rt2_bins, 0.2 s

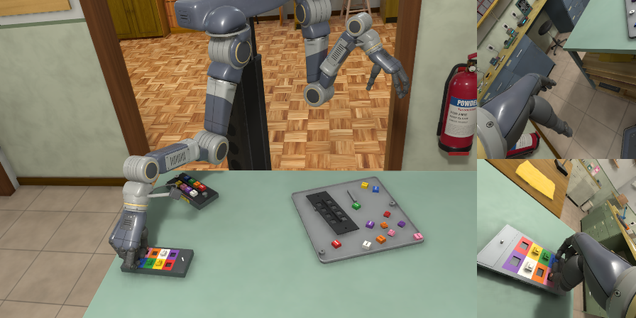R 203 -735 19, -3 -8 -100, 45 -89 6, 2, tips 17 34 106, 18 57 108, 6 45 63, -10 43 56, -22 42 50. L 371 200 138, 0 0 -100, -100 0 0, 96, tips 15 12 123, 21 -106 124, 4 -106 125, -13 -107 122, -28 -104 102. Base. Camera 940 -1014 775, -62 56 -55, 72 68 -12

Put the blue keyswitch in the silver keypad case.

0 128 128 127 140 124 128 254 128 128 128 128 128 128 128 128 128 128 128 128 128 128 128 128 128 128 128 128 128 0 128 128 128 128 128 128 128 128 128 128 128 128 128 128 128 128 128 128
